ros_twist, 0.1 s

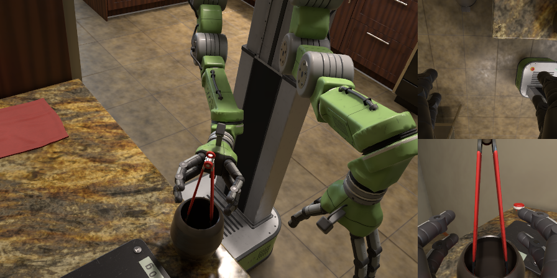R 510 388 160, 77 64 0, 64 -77 0, 82, tips 19 -50 146, 18 48 147, -18 50 147, -18 -50 147. L 400 612 184, 0 0 -100, 0 -100 0, 126, tips 18 74 147, 18 -74 147, -18 -74 147, -18 74 147. Camera 879 760 773, -52 -54 -66, -79 61 12

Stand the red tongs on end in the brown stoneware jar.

right_twist: {linear: {x: -0.061, y: -0.050, z: 0.006}, angular: {x: 0.00, y: 0.00, z: 0.00}}
right_gripper: {position: 0.083}
right_thumb: {thumb_x: 0.000, thumb_y: 0.000, thumb_z: 0.000}
right_index: {index_x: 0.000, index_y: 0.000, index_z: 0.000}
right_middle: {middle_x: 0.000, middle_y: 0.000, middle_z: 0.000}
right_ring: {ring_x: 0.000, ring_y: 0.000, ring_z: 0.000}
left_twist: {linear: {x: 0.000, y: 0.000, z: 0.000}, angular: {x: 0.00, y: 0.00, z: 0.00}}
left_gripper: {position: 0.126}
left_thumb: {thumb_x: 0.000, thumb_y: 0.000, thumb_z: 0.000}
left_index: {index_x: 0.000, index_y: 0.000, index_z: 0.000}
left_middle: {middle_x: 0.000, middle_y: 0.000, middle_z: 0.000}
left_ring: {ring_x: 0.000, ring_y: 0.000, ring_z: 0.000}
